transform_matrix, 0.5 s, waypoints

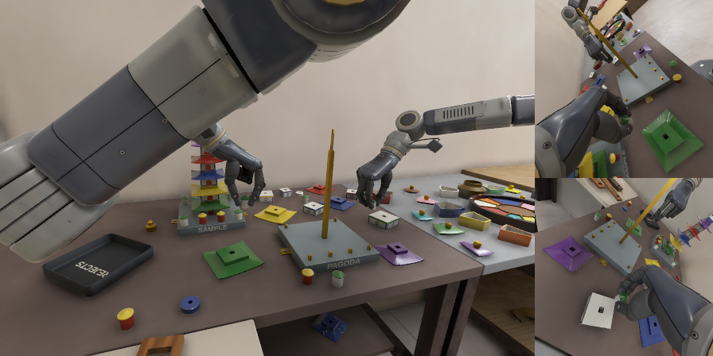R 434 -155 63, 0 -1 -100, -9 100 -1, 12, tips 15 34 124, 24 60 125, 6 62 125, -10 42 57, -22 42 51. L 399 218 123, 1 0 -100, -9 100 0, 11, tips 15 -33 124, 23 -58 126, 7 -60 125, -10 -43 56, -22 -41 51. Camera -125 319 334, 92 -27 -29, -28 -96 1
right matrix: -0.996 -0.087 -0.002 0.434 -0.087 0.996 -0.006 -0.155 0.002 -0.006 -1.000 0.063; gripper: 0.012; thumb: 0.015 0.034 0.124; index: 0.024 0.060 0.125; middle: 0.006 0.062 0.125; ring: -0.010 0.042 0.057; little: -0.022 0.042 0.051
left matrix: -0.996 -0.088 0.006 0.399 -0.088 0.996 0.001 0.218 -0.006 0.001 -1.000 0.123; gripper: 0.011; thumb: 0.015 -0.033 0.124; index: 0.023 -0.058 0.126; middle: 0.007 -0.060 0.125; ring: -0.010 -0.043 0.056; little: -0.022 -0.041 0.051

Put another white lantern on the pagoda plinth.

right matrix: -0.996 -0.087 -0.003 0.337 -0.087 0.996 -0.004 -0.078 0.004 -0.004 -1.000 0.069; gripper: 0.000; thumb: 0.016 0.047 0.120; index: 0.023 0.054 0.123; middle: 0.006 0.054 0.123; ring: -0.010 0.043 0.056
left matrix: -0.996 -0.089 0.004 0.399 -0.089 0.996 0.002 0.218 -0.005 0.001 -1.000 0.123; gripper: 0.000; thumb: 0.018 -0.053 0.117; index: 0.021 -0.047 0.122; middle: 0.006 -0.052 0.121
